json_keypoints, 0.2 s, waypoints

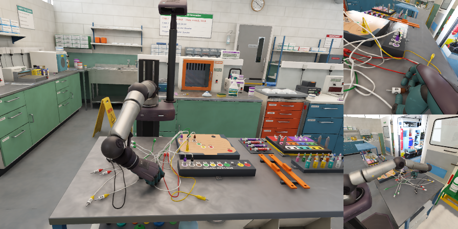R 658 38 -4, -38 9 -92, 16 99 3, 11, tips 18 28 106, 17 66 108, 7 43 74, -10 40 66, -22 39 60. Base. Camera 1384 43 506, -95 8 -30, 7 100 5
{"arm": {"points": [703.3, 27.1, 106.6, 655.1, 22.7, -4.3, 660.2, 53.6, -3.3], "thumb": [18.1, 28.3, 105.7], "index": [17.4, 65.6, 107.7], "middle": [6.7, 43.4, 74.0], "ring": [-10.1, 40.3, 65.9], "little": [-21.6, 39.1, 59.7]}, "base": [0.0, 0.0, 0.000]}

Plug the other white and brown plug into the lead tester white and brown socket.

{"arm": {"points": [703.2, 26.9, 104.3, 654.8, 22.8, -6.5, 659.9, 53.4, -5.5], "thumb": [17.4, 27.8, 106.1], "index": [17.3, 66.1, 108.1], "middle": [6.3, 43.6, 73.5], "ring": [-10.1, 40.4, 66.0], "little": [-21.3, 39.0, 59.9]}, "base": [0.0, -0.1, 0.000]}
